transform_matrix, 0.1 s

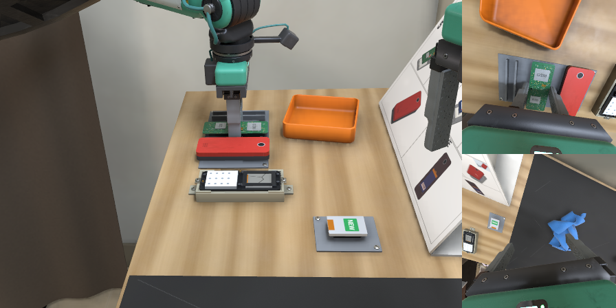R 560 -451 213, 0 0 -100, 0 -100 0, 110. L 591 60 19, 1 1 -100, -53 -85 -1, 42. Camera 212 -684 452, 38 77 -51, 88 -47 -5
right matrix: 1.000 0.000 -0.002 0.560 0.000 -1.000 0.002 -0.451 -0.002 -0.002 -1.000 0.213; gripper: 0.110
left matrix: 0.847 -0.531 0.005 0.591 -0.531 -0.847 0.012 0.060 -0.002 -0.013 -1.000 0.019; gripper: 0.042

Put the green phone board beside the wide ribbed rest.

right matrix: 1.000 0.000 -0.001 0.561 0.000 -1.000 0.001 -0.450 -0.001 -0.001 -1.000 0.213
left matrix: 0.847 -0.531 0.005 0.591 -0.531 -0.847 0.012 0.059 -0.002 -0.012 -1.000 0.020; gripper: 0.057
